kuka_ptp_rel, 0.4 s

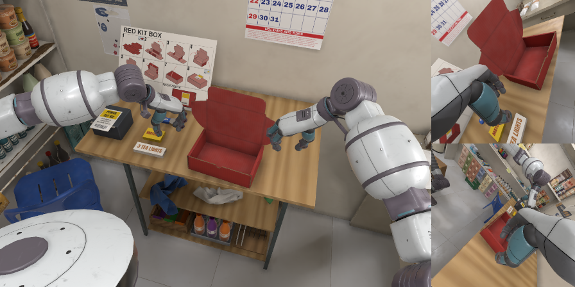R joints 125 57 -73 87 119 -82 -71, 780 -288 1021, 23 4 -97, -17 99 0, 40, tips 21 27 154, 30 88 155, 6 88 155. L joints 128 45 -86 100 80 -65 15, 811 121 944, 1 12 -99, -76 65 7, 49, tips 22 -23 153, 30 -93 155, 5 -92 154. Torso joints 300. Base. Camera 75 -253 1720, 67 18 -72, 28 -96 2

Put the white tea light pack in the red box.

R: PTP_REL {A1 -0.21, A2 -0.01, A3 -0.07, A4 -0.06, A5 -0.02, A6 0.11, A7 -0.14}
L: PTP_REL {A1 1.31, A2 2.51, A3 -1.95, A4 4.59, A5 -9.51, A6 -4.36, A7 19.03}
L: GRIP(49.1)
SET_torso({t1 1.8})
